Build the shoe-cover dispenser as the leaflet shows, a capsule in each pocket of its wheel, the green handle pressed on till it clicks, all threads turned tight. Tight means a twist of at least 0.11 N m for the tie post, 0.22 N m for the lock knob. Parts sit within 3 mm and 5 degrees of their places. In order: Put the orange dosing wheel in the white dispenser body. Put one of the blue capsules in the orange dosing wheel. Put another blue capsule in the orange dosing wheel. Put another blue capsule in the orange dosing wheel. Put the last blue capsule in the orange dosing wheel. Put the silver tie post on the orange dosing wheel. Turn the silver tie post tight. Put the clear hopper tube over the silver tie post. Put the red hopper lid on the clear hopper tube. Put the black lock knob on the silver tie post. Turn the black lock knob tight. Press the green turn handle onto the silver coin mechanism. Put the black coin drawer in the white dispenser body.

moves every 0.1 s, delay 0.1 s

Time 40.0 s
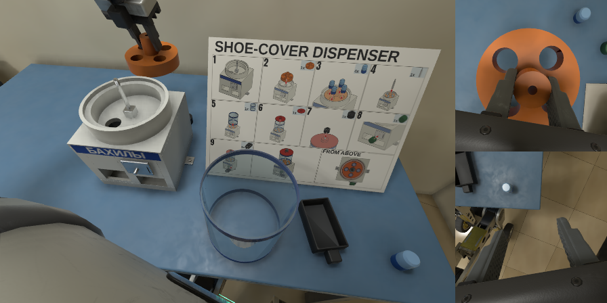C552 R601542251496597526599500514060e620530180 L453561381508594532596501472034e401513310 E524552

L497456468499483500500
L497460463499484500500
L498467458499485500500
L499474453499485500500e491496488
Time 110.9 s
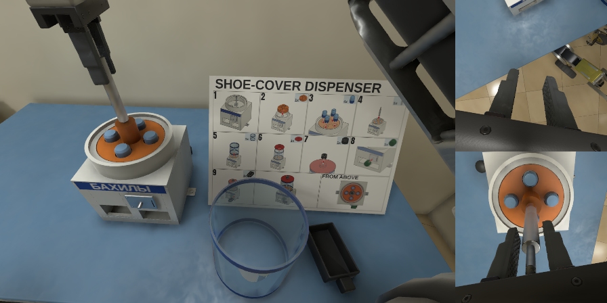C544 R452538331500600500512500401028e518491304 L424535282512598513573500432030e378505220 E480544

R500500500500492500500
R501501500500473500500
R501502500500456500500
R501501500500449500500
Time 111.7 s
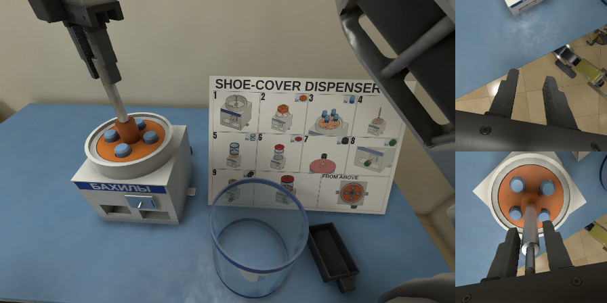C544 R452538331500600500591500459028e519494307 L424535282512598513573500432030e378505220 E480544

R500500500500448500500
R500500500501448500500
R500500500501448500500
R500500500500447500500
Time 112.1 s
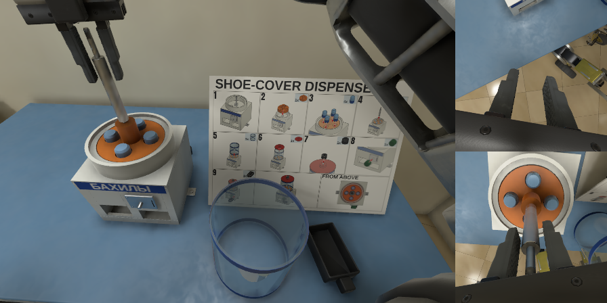C544 R452538331500600500594500534028e519496308 L424535282512598513573500432030e378505220 E480544

R500500500500447500500
R500500501500448500500
R500500500500448500500
R500501500500447500500
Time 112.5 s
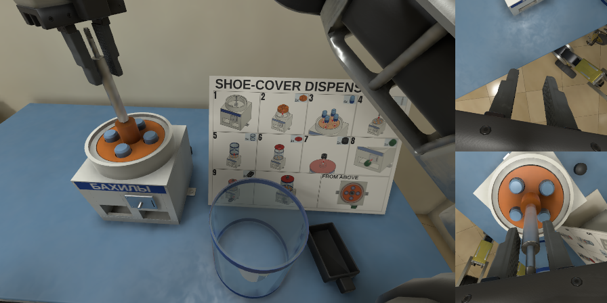C544 R452538331500600500535500594028e519499310 L424535282512598513573500432030e378505220 E480544

R500500500500447500500e500501501
R500500500500448500500
R500500500500448500500
R500500500500447500500
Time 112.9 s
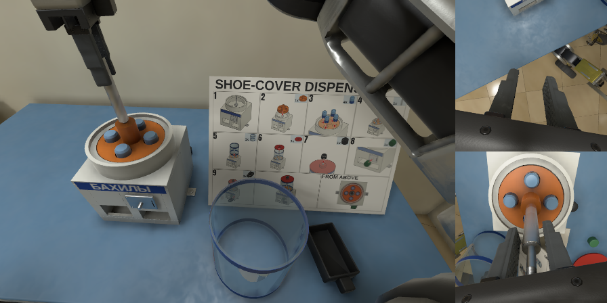C544 R452538331500600500469500595028e519500310 L424535282512598513573500432030e378505220 E480544

R500500500500447500500
R500500500500447500500
R500500500500448500500
R500500500500448500500
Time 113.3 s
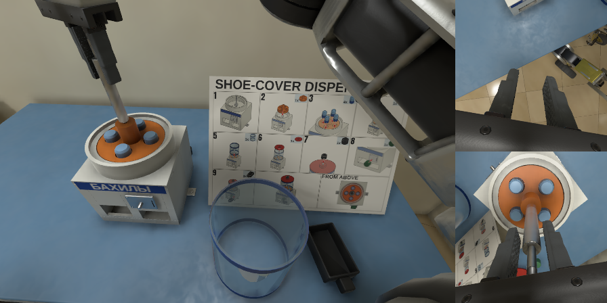C544 R452538331500600500411500546028e519502311 L424535282512598513573500432030e378505220 E480544

R500500500500455500500
R500500500500475500500
hold
hold
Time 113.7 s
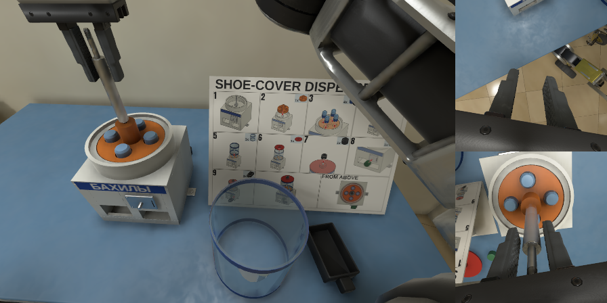C544 R452538332500600500400500498028e519503312 L424535282512598513573500432030e378505220 E480544

R500500500500500500472
hold
hold
hold
R500500500500508499500
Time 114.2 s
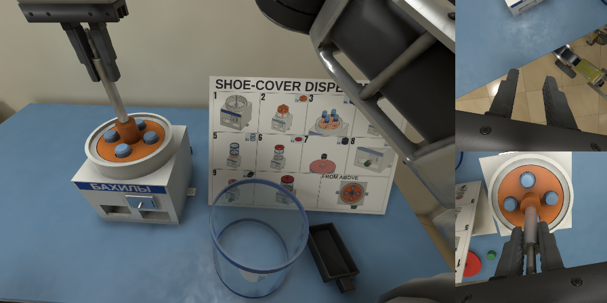C544 R452538331500600500400500497017e519503312 L424535282512598513573500432030e378505220 E480544

R500500500500528500500
R501500500500545500500
R500500500500551500500
R500500500500552500500
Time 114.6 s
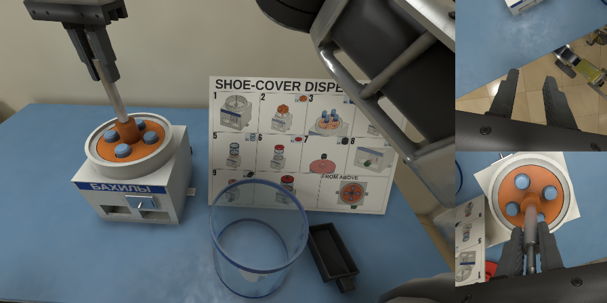C544 R452538332500600500409500542017e519502311 L424535282512598513573500432030e378505220 E480544

R500500500500553500500e501494497
R500500500500553500500
R500500500500553500500
R500500500500552500500
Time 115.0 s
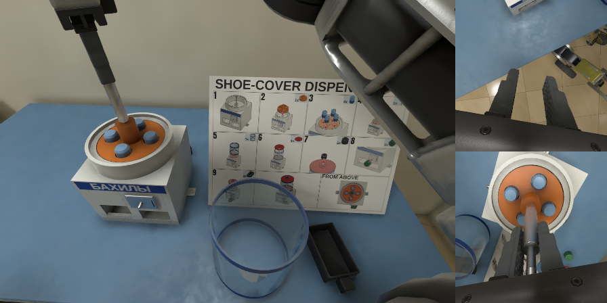C544 R452538332500600500455500589017e519500310 L424535282512598513573500432030e378505220 E480544

R500500500500552500500
R500500500500553500500
R500500500500553500500
R500500500500553500500
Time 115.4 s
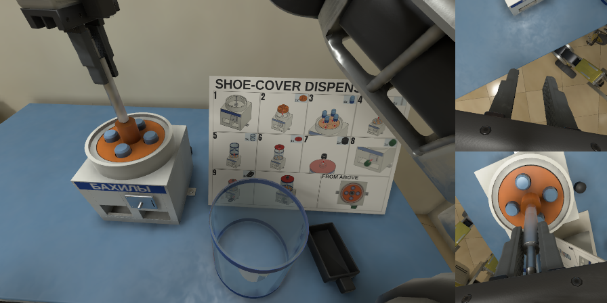C544 R452538332500600500530500595017e519499310 L424535282512598513573500432030e378505220 E480544

R500501500500552500500
R500501500500552500500e501493496
R500501500500553500500
R500501500500553500500
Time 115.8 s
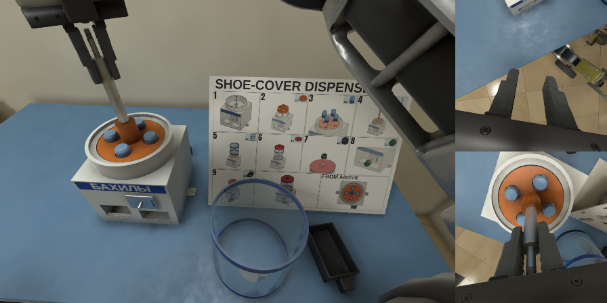C544 R452538332500600500592500539017e519496308 L424535282512598513573500432030e378505220 E480544

R500501500500552500500
R500501500500552500500
R500501500500553500500
R500501500500553500500
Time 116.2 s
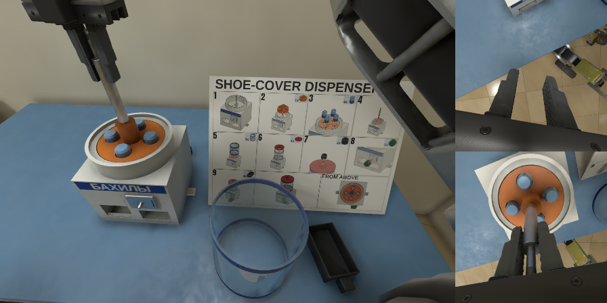C544 R452539332500600500593500464017e519494307 L424535282512598513573500432030e378505220 E480544

R500501500500552500500
R500501500500552500500
R500501500500553500500
R500501500500545500500
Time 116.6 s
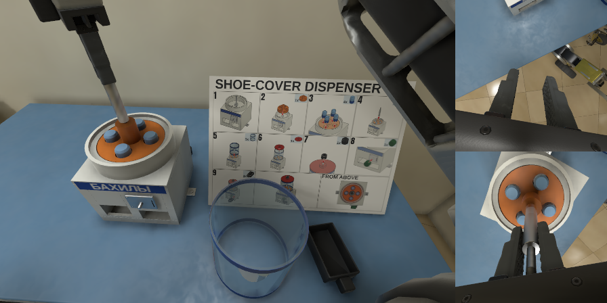C544 R452539332500600500542500409017e518492305 L424535282512598513573500432030e378505220 E480544

R500501500500525500500
hold
hold
R500501500500500500511
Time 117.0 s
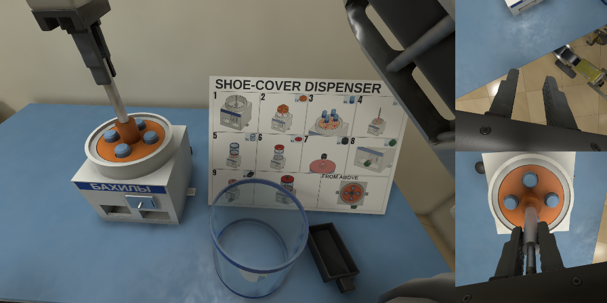C544 R452539332500600500510500401017e518492305 L424535282512598513573500432030e378505220 E480544

hold
R500501500500499500500
hold
hold
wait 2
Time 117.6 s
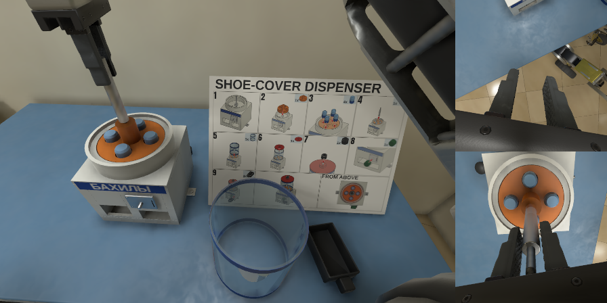C544 R452539331500600500511500401028e518492305 L424535282512598513573500432030e378505220 E480544

hold
R501499500500498500500
R500499500500483500500
R500499500500462500500e500501501
R500500500500450500500
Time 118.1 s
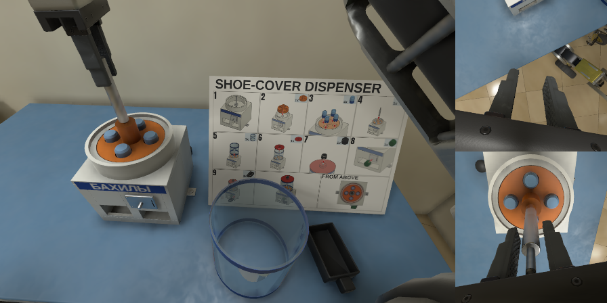C544 R452539331500600500521500402028e518492305 L424535282512598513573500432030e378505220 E480544

R500500500500448500500
R500500500500448500500
R500500500500448500500
R500500500500447500500
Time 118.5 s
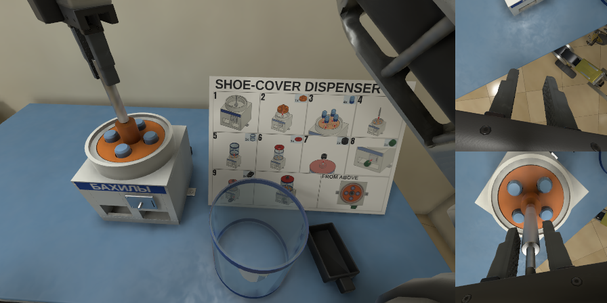C544 R452539331500600500581500442028e519494306 L424535282512598513573500432030e378505220 E480544

R500500500500447500500
R500500500500448500500
R500500500500448500500
R500500500500447500500
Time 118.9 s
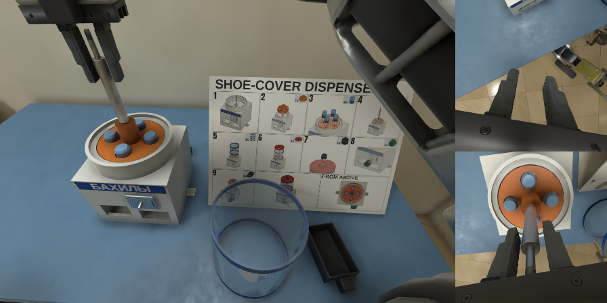C544 R452539331500600500599500515028e519496308 L424535282512598513573500432030e378505220 E480544

R500500500500447500500
R500500500500448500500
R500500500500448500500
R500500500500447500500
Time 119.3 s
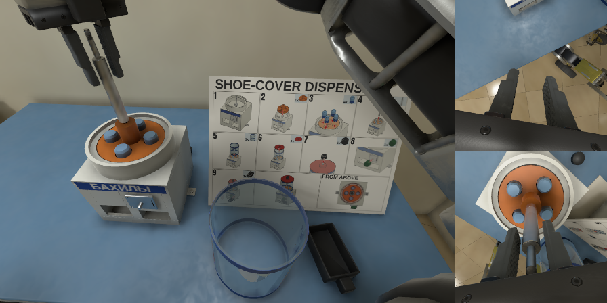C544 R452538331500600500561500580028e519498309 L424535282512598513573500432030e378505220 E480544

R500500500500447500500
R500500500500448500500
R500500500500448500500
R500500500500447500500
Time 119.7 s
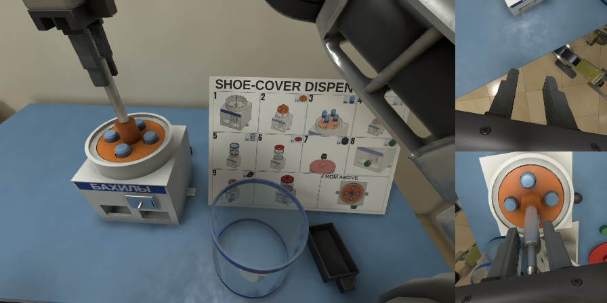C544 R452538331500600500488500599028e519500310 L424535282512598513573500432030e378505220 E480544

R500500500499447500500e500501500
R500500500500447500500
R500500500500448500500
R500500500500448500500
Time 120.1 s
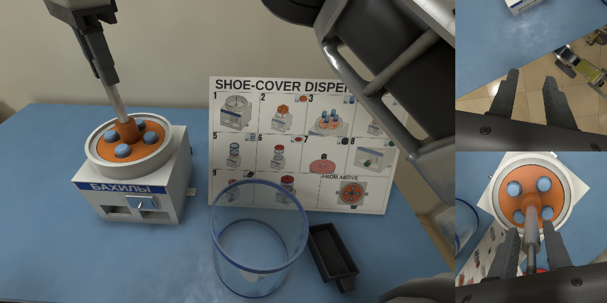C544 R452539331500600500422500563028e519501311 L424535282512598513573500432030e378505220 E480544

R500500500500449500500
R500500500500464500500
hold
R500500500500497500500
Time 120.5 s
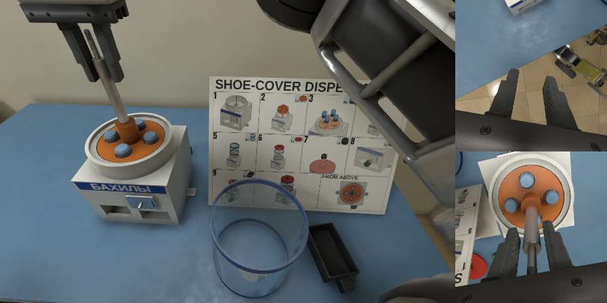C544 R452539331500600500400500500028e519503312 L424535282512598513573500432030e378505220 E480544

R500500500500500500472
hold
hold
hold
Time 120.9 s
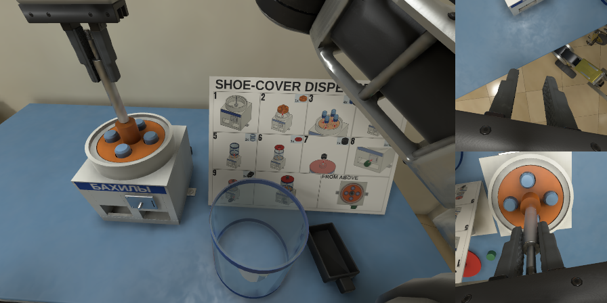C544 R452539331500600500400500497017e519503312 L424535282512598513573500432030e378505220 E480544

R500500500500502500500
R500500500500517500500
R500500500500537500500
R500500500500550500500
